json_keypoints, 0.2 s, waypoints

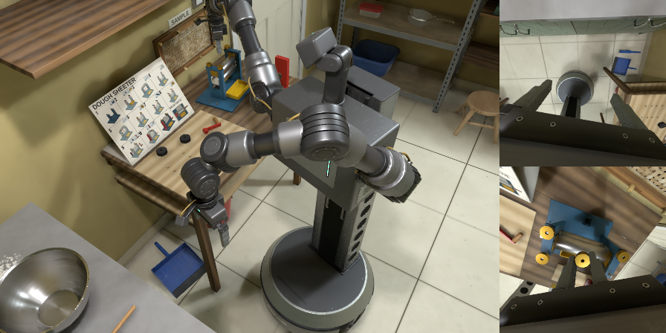R -138 -828 245, -2 -4 -100, -58 -81 4, 24. L 528 7 328, 0 0 -100, 0 -100 0, 110. Base. Camera 810 558 1213, -42 -54 -73, -75 65 -5
{"right": {"points": [-135.9, -823.5, 364.5, -125.1, -810.2, 243.7, -150.9, -846.0, 245.6]}, "left": {"points": [528.0, 7.0, 448.3, 527.9, -58.0, 328.3, 527.9, 72.0, 328.3]}, "base": [0.0, 0.0, 0.000]}

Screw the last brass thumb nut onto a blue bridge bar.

{"right": {"points": [-200.1, -822.3, 368.9, -196.3, -815.6, 248.7, -205.7, -833.2, 249.1]}, "left": {"points": [527.8, 7.0, 448.4, 527.8, -58.0, 328.4, 527.8, 72.0, 328.4]}, "base": [0.1, 0.0, 0.000]}
